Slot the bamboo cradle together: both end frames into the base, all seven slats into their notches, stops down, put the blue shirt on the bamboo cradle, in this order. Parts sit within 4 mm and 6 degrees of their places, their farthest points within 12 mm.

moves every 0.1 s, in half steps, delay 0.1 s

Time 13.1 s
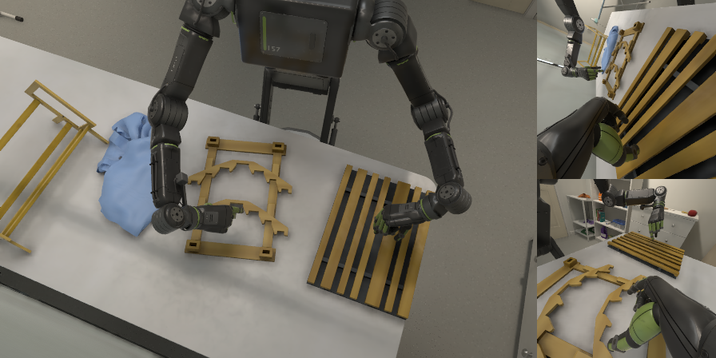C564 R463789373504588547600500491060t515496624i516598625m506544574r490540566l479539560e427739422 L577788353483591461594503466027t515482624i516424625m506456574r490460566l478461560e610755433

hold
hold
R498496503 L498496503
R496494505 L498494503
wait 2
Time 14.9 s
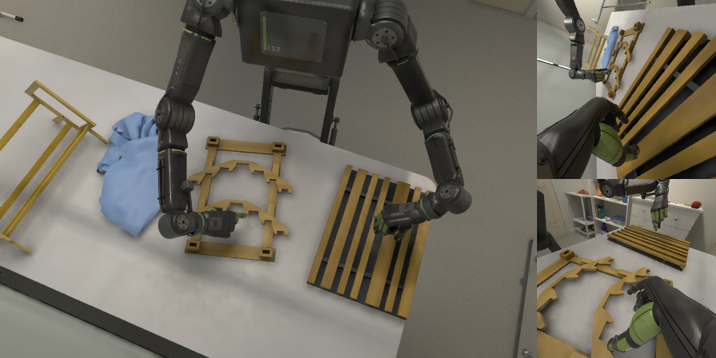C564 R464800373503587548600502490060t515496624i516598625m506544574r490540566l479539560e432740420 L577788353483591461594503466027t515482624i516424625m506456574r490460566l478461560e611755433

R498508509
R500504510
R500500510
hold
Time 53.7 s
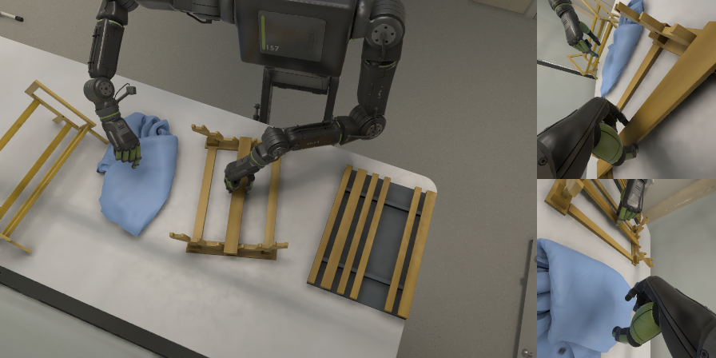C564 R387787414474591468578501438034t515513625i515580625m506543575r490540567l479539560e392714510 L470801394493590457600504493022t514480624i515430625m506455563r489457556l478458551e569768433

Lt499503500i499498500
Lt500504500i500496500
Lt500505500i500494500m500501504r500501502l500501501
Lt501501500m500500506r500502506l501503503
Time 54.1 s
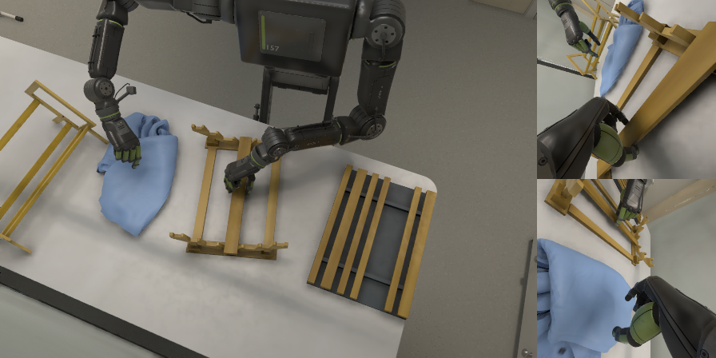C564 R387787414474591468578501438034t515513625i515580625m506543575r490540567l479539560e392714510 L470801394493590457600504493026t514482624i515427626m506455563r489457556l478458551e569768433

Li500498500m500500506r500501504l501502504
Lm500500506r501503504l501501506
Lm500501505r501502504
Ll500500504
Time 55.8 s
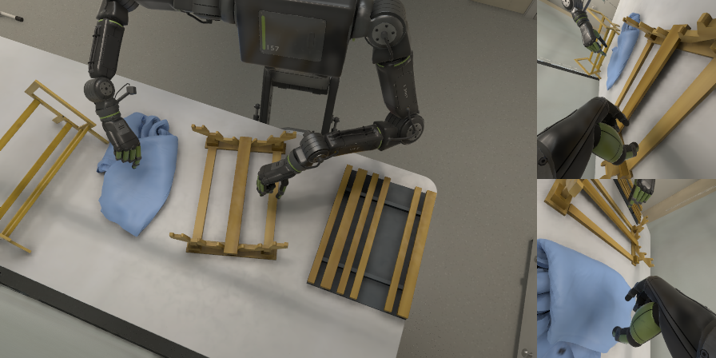C564 R387787414474591468578501438034t515513625i515580625m506543575r490540567l479539560e392714510 L498789384489590459598504483020t515478624i515430626m506456574r490460566l479461560e593761425

L602494462500512500500
L602498462500512500500
L602500462500512500500
L602504462501512498500
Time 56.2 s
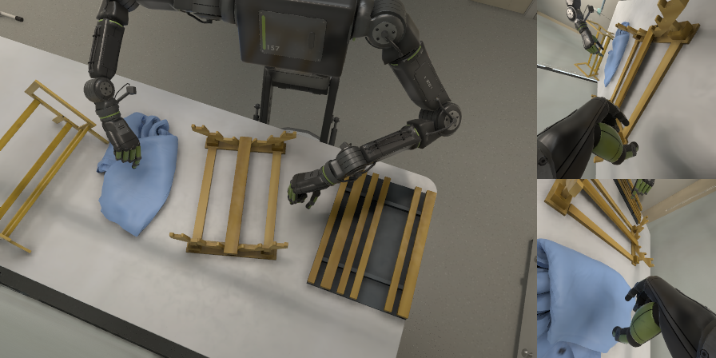C564 R387787414474591468578501438034t515513625i515580625m506543575r490540567l479539560e392714510 L520789376485590460596503473019t515477624i515430625m506456574r490460566l479461560e614747422

L602508462501512498500
L599510463500510500500
L590516468500508500500
L575520474
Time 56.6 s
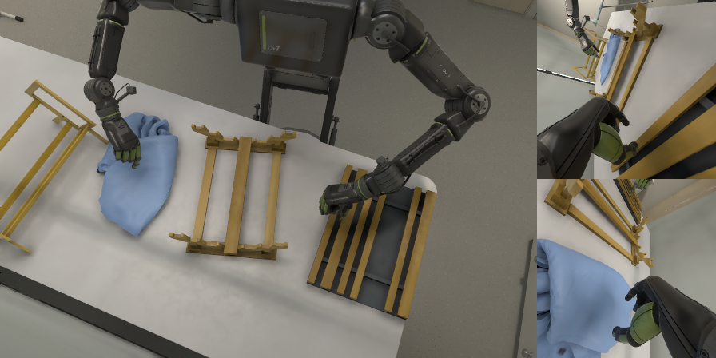C564 R387787414474591468578501438034t515513625i515580625m506543575r490540567l479539560e392714510 L542791369483591461594503465019t515477624i515430625m506456574r490460566l479461560e627733423

L551520483
L527518491
L512512497
hold
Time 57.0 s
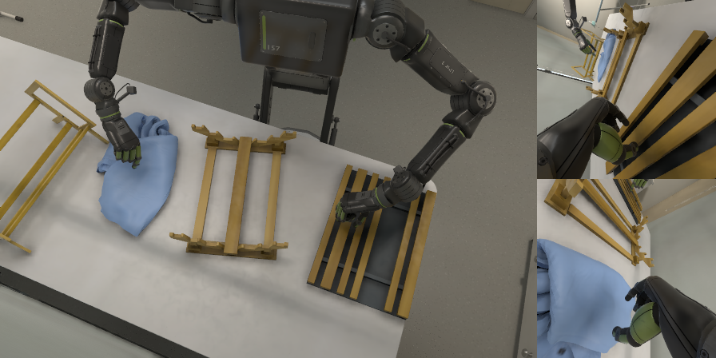C564 R388787414474591468578501438034t515513625i515580625m506543575r490540567l479539560e392714510 L551795365482591462593503464019t515477624i515430625m506456574r490460566l479461560e630731425

hold
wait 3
L499500502
hold
hold
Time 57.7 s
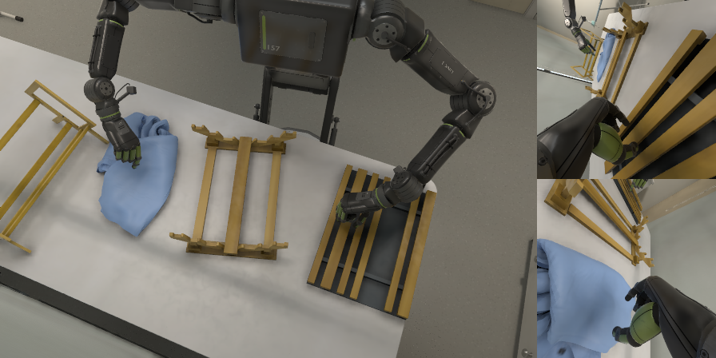C564 R387787414474591468578501438034t515513625i515580625m506543575r490540567l479539560e392714510 L551796365482591462593503464019t515477624i515430625m506456574r490460566l479461560e630731425

L499506504
L498514506
L499518504502502501500
L500516503
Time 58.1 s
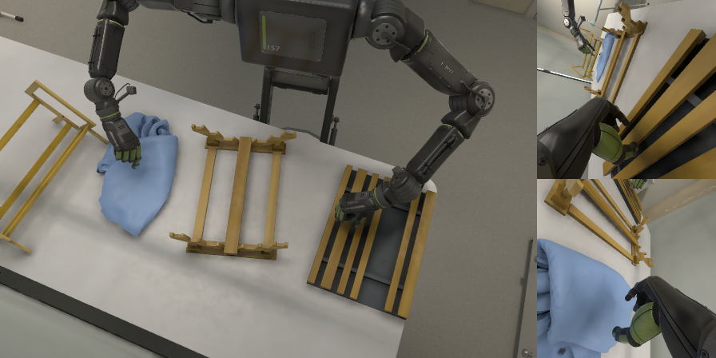C564 R387787414474591468578501438034t515513625i515580625m506543575r490540567l479539560e392714510 L551797366482591462593503464019t515477624i515430625m506456574r490460566l479461560e630732425

L502514501
L502512501
L502508501
L502504501
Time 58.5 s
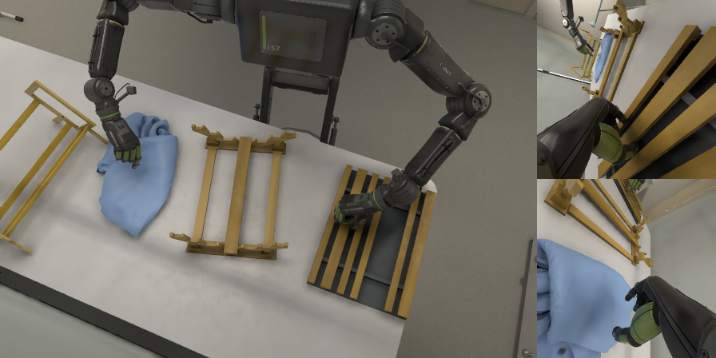C564 R387787414474591468578501438034t515513625i515580625m506543575r490540567l479539560e392714510 L551801366481591463593504463019t515477624i515430625m506456574r490460566l479461560e629734425

L500502500
hold
hold
Lt500495500i500505500
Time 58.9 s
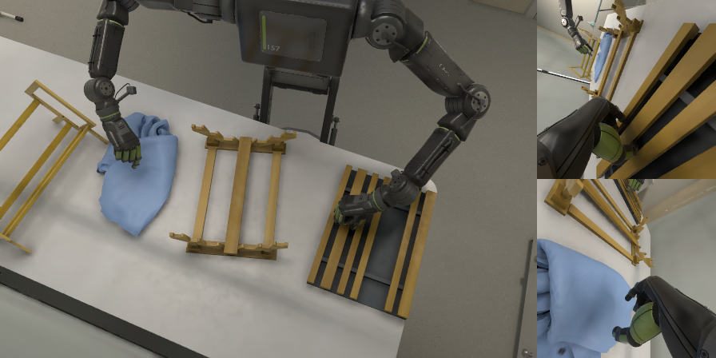C564 R387787414474591468578501438034t515513625i515580625m506543575r490540567l479539560e392714510 L551802366481591463593504463019t515477624i515430625m506456574r490460566l479461560e628734425

hold
Lt500495500i500505500
Lt500497499i500503499
Lt501491498i501509498m500500498r500500498l500499498
Lt501485496i502515496m500500497r500500497l501500497
L502496501t501483495i502517495m500500497l501500497
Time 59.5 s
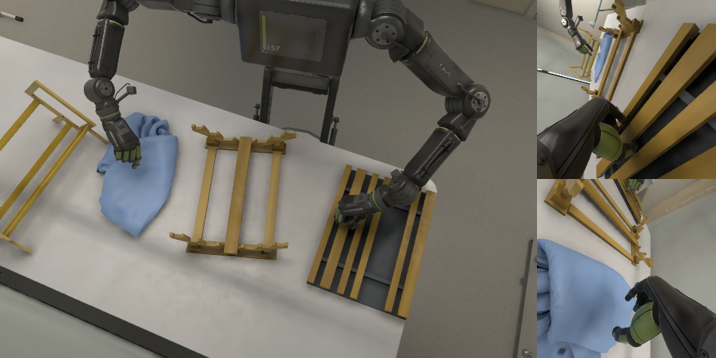C564 R387787414474591468578501438034t515513625i515580625m506543575r490540567l479539560e392714510 L551802366481591463593504463015t515474624i515433625m507456574r490460566l479461559e628734425

L502490501t501482495i502517495m500500497r500500497l501500497
L499478502i503517495m500500497r500500497
L494458501m500500497l500500498
L488440503m500500497r500500497l500500498
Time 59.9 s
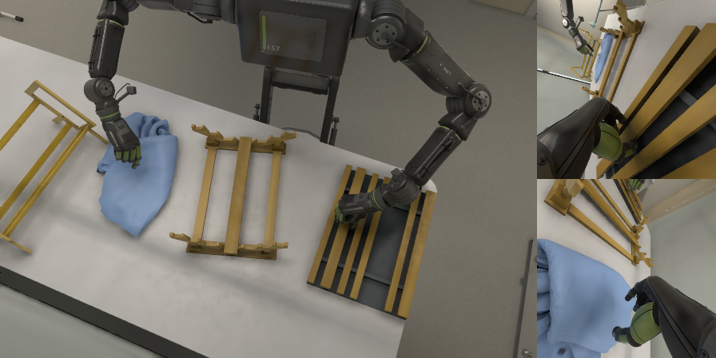C564 R387787414474591468578501438034t515513625i515580625m506543575r490540567l479539560e392714510 L550800366481591463593504463013t515473624i515434625m507456570r490460562l479461556e629733425

L471428508499498502500
L455422516m500500497r500499497l500499498
L436428521500496500500
L422442526500494500500t502483495m500500497r500499498l500499498
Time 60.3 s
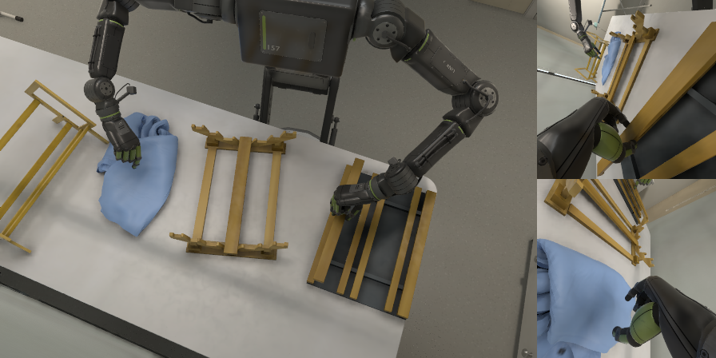C564 R388787414474591468578501438034t515513625i515580625m506543575r490540567l479539560e392714510 L544785368482591462593504464013t515473624i516434625m507456566r490460559l479460553e631729423

L412456529502492501500
L410466532502490501500
L407474532502490501500m500499499r500499499l500499499
L406482534500490500500
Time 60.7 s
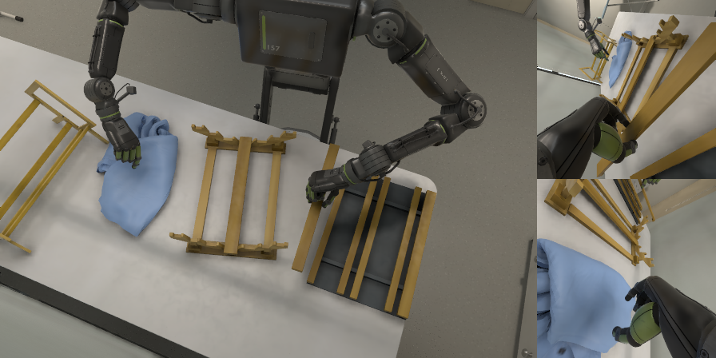C564 R387787414474591468578501438034t515513625i515580625m506543575r490540567l479539560e392714510 L526775374484591461595504470013t515473624i516434625m507456564r490459557l478459552e622736417

L404490532500490500500e411564482
L404496532499490502500r500498499e405562490
L406502534499490502500
L407506532500490500500
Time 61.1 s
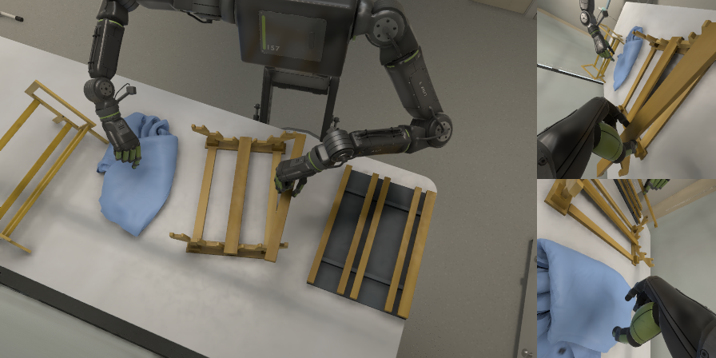C564 R387787414474591468578501438034t515513625i515580625m506543575r490540567l479539560e392714510 L505773380487591460597504477014t515473624i516434625m507455563r490458556l478458551e603749412

L407510532500490500500
L409514533499490502500
L409520533499492502500
L410524532500492500500
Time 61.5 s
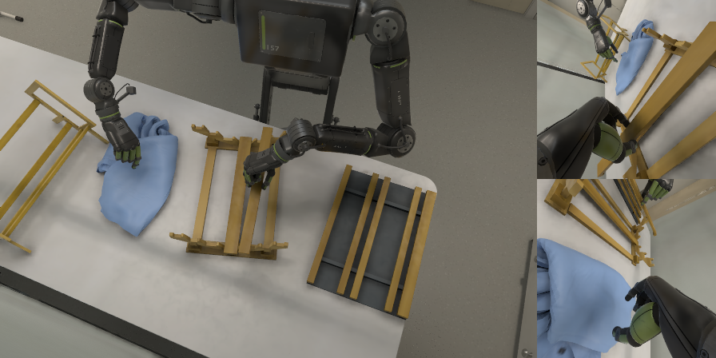C564 R387787414474591468578501438034t515513625i515580625m506543575r490540567l479539560e392714510 L483775387490591459599504485014t515473624i516434625m507455563r490457556l478458551e582758412

L414530530500494500500
L420534529500496503500
L435538526500496503500
L455538519
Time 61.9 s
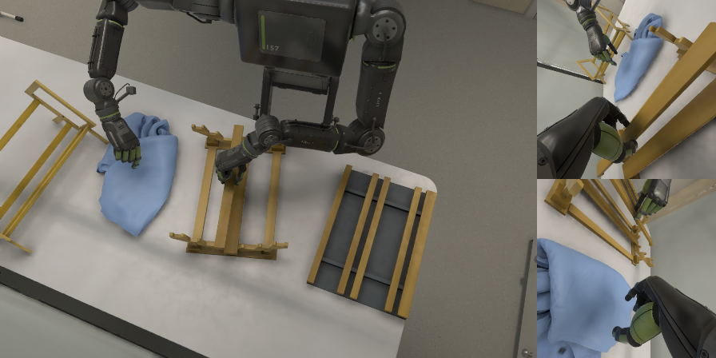C564 R387787414474591468578501438034t515513625i515580625m506543575r490540567l479539560e392714510 L464782393492591459599504490014t515473624i516434625m507455563r490457556l478458551e563762417

L476532512
L491522505
hold
hold
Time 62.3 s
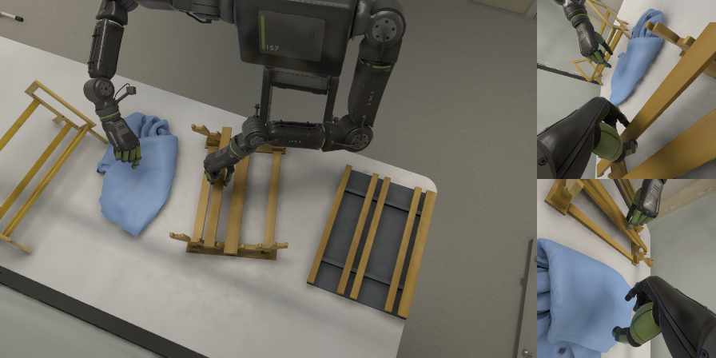C564 R387787414474591468578501438034t515513625i515580625m506543575r490540567l479539560e392714510 L456789395493591459600504491014t515473624i516434625m507455563r490457556l478458551e557763420

L502498501
hold
L502500501
L505506504497500500500
L506512505493502502500
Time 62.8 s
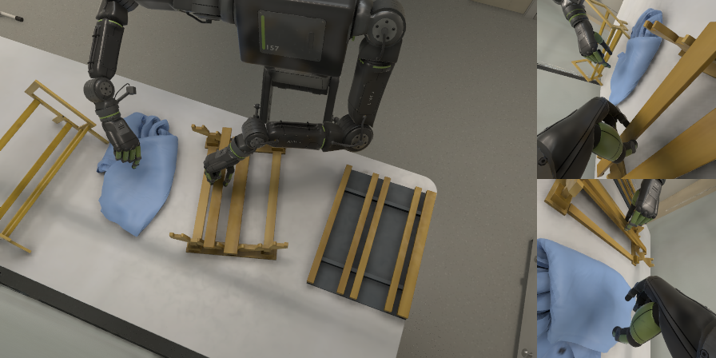C564 R387787414474591468578501438034t515513625i515580625m506543575r490540567l479539560e392714510 L456790395492591459600504491014t515473624i516434625m507455563r490457556l478458551e557763420

L505516504
L503518502497500500500
L501512498
L499504494
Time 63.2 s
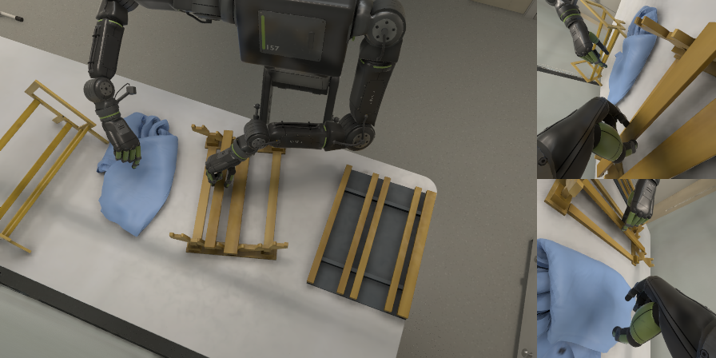C564 R387787414474591468578501438034t515513625i515580625m506543575r490540567l479539560e392714510 L457793396491589456599505490014t515473624i516434625m507455563r490457556l478458551e559764422

L501504496
L502506497502500501500
L504506501503500500500
L503506502503500500500t502487497i501513496
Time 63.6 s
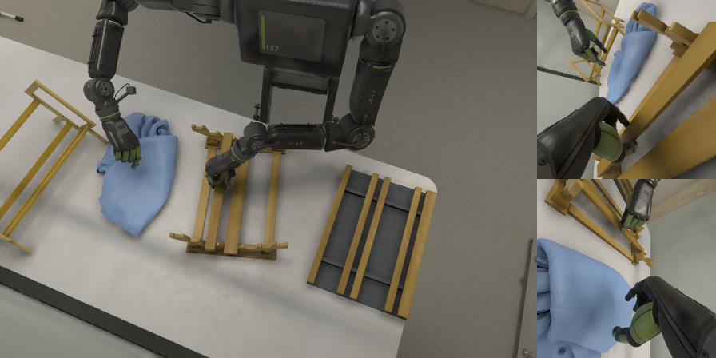C564 R387787414474591468578501438034t515513625i515580625m506543575r490540567l479539560e392714510 L456795395491589456599505491014t515473624i516434625m507455563r490457556l478458551e559764422

L500502503503500500500t500496499i500505499
Lt500501500i500499500
Lt500503500i501497500
Lt501503500i501496500
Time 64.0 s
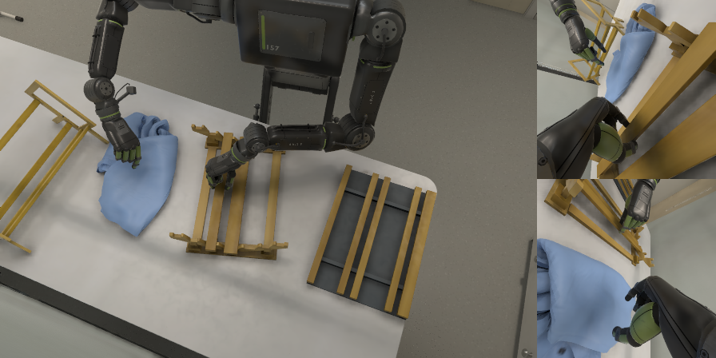C564 R387787414474591468578501438034t515513625i515580625m506543575r490540567l479539560e392714510 L457796395492590458599505491016t515475624i515433625m507455563r490457556l478458551e559764422

hold
Lt500501500i500498500m500500501r500501501l500500501
Li499499500m500501505r500502504l500501504
Li499499500m500502507l500501503
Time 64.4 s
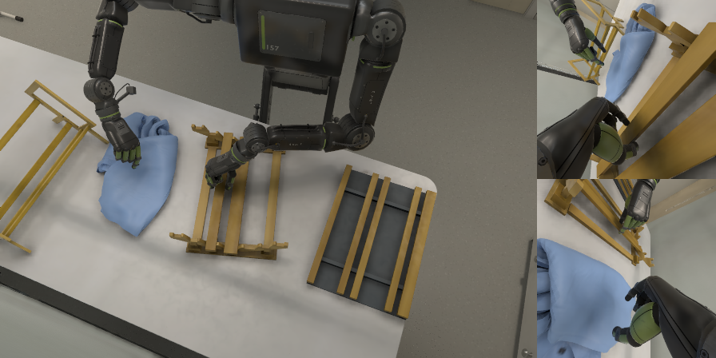C564 R387787414474591468578501438034t515513625i515580625m506543575r490540567l479539560e392714510 L456796395492590458599505491020t516477624i516429625m507455563r490457556l478458551e559764422

Lm500501507r500502506l501502505
Lt500501500m500500506r500500504l501500503
Lr500500504l500500503
Lm499500503r500500502l500500502
